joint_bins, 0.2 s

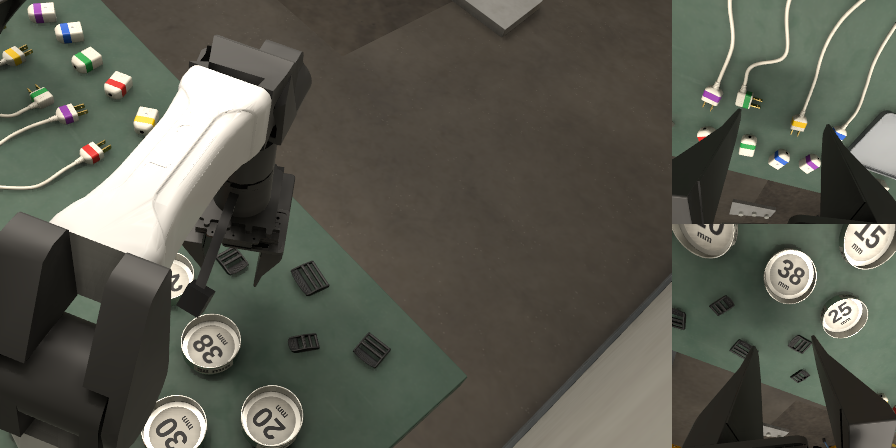R joints 19 15 84 78 88 -14, 356 -205 985, 5 5 -100, -54 84 1, 49. L joints 1 24 73 82 91 3, 396 296 981, 1 2 -100, -3 100 2, 75. Camera 80 -445 1607, 53 26 -81, 61 -78 15

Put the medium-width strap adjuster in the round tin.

133 134 128 119 125 105 167 128 128 128 128 128 128 255
